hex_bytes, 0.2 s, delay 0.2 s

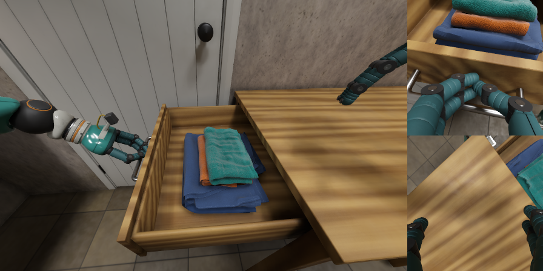R 314 98 186, -7 99 -12, -84 0 54, 126, tips 0 -75 145, 12 74 146, -12 74 146. L -183 311 285, 73 66 17, 22 0 -98, 0, tips 0 5 144, 12 -3 145, -12 -4 146. Base. Head -3 40. Camera 1050, 0 64 76, 100 0 0

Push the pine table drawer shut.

80080080080080080000080080080080080080080080080087681989A800800800FFD80080080080080080080080C806800800800800800
